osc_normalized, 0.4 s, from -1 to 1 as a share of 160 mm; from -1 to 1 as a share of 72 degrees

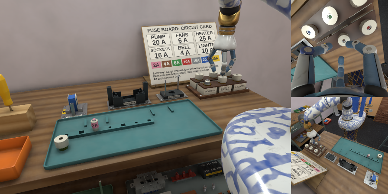R 584 -114 110, 0 2 -100, -86 -50 -1, 43, tips 0 -30 145, 28 10 145, -22 19 145. Base. Camera -110 384 371, 88 -21 -43, -24 -97 -4

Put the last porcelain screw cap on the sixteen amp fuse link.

[-0.174, 0.553, 0.060, 0.005, 0.002, 0.271, 0.33, 0.000, -0.007, 0.003, -0.002, 0.009, 0.001, -0.011, -0.007, 0.000, 0.000, 0.000, 0.000]
